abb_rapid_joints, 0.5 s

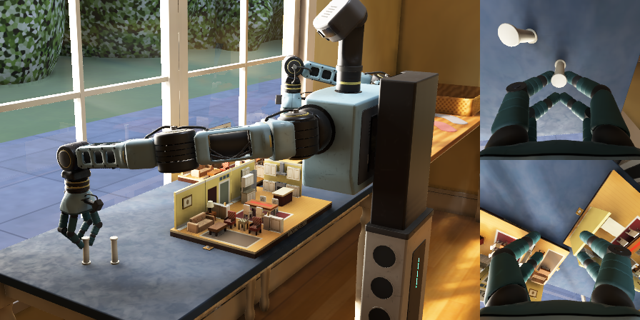R joints 84 81 -69 115 -85 103 94, 401 -360 200, 0 0 -100, -50 86 0, 57, tips 19 -36 131, 19 37 131, -19 36 131, -19 -36 131. L joints 84 50 -96 53 -87 79 84, 567 445 45, 0 0 -100, 14 99 0, 10, tips 19 12 131, 19 -14 131, -19 -6 128, -19 6 128. Torso joints 650. Base. Camera -562 1486 671, 51 -82 -27, -84 -54 1
T_ROB_R: MoveAbsJ [83.8,81.4,-69.2,115.1,-84.5,103.3,94.0], vmax, fine, tool0;
T_ROB_R: g_MoveTo 56.6;
T_ROB_R: Set_thumb [18.6,-36.3,131.2];
T_ROB_R: Set_index [18.6,36.5,131.0];
T_ROB_R: Set_middle [-18.6,36.3,130.8];
T_ROB_R: Set_ring [-18.6,-36.1,130.9];
T_ROB_L: MoveAbsJ [83.9,50.5,-95.6,52.9,-86.9,79.5,84.1], vmax, fine, tool0;
T_ROB_L: g_MoveTo 9.8;
T_ROB_L: Set_thumb [18.7,12.0,130.6];
T_ROB_L: Set_index [18.6,-14.0,131.0];
T_ROB_L: Set_middle [-18.6,-6.4,128.0];
T_ROB_L: Set_ring [-18.6,6.0,127.9];
Set_torso [650.0];
Set_base [0.0,0.0,0.0];

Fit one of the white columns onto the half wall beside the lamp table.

T_ROB_R: MoveAbsJ [83.8,81.5,-69.2,115.2,-84.5,103.3,94.0], vmax, fine, tool0;
T_ROB_R: g_MoveTo 56.9;
T_ROB_R: Set_thumb [18.6,-36.2,131.1];
T_ROB_R: Set_index [18.6,36.2,131.4];
T_ROB_R: Set_middle [-18.6,36.7,130.9];
T_ROB_R: Set_ring [-18.6,-36.4,131.0];
T_ROB_L: MoveAbsJ [88.5,52.4,-94.8,56.9,-87.5,84.5,86.1], vmax, fine, tool0;
T_ROB_L: g_MoveTo 0.0;
T_ROB_L: Set_thumb [18.7,3.0,126.8];
T_ROB_L: Set_index [18.6,3.1,124.0];
T_ROB_L: Set_middle [-18.6,-0.4,125.4];
T_ROB_L: Set_ring [-18.6,0.0,125.3];
